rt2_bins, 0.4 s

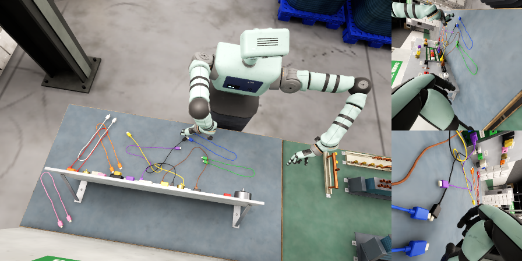R 302 -251 50, -44 -25 -86, 50 -86 0, 20, tips 14 17 91, 14 62 91, 6 37 62. L 435 368 173, 50 8 -86, -17 99 0, 61, tips 13 11 103, 13 -89 104, 6 -36 62. Base. Camera 767 -200 1290, -36 0 -93, -15 99 6

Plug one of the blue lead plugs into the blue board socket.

0 152 147 127 128 127 211 191 128 128 128 128 128 128 128 128 128 128 128 128 128 128 128 64 128 128 128 128 128 128 128 128 128 128 128 128
